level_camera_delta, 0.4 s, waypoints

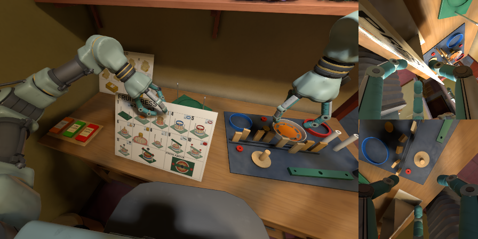R 356 303 304, -1 100 0, -25 0 -97, 80, tips 0 -48 147, 41 24 147, -41 24 147. L -73 334 381, 57 82 -7, 29 -12 95, 47, tips 0 30 147, 27 -16 147, -28 -17 147. Base. Head 8 46. Camera 586, 0 72 69, 100 0 0

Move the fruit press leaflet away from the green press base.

R500500500500500500501t500501500i500500500m500500500 L501500505500501499483t500490500i492505500m507504501 B500500500
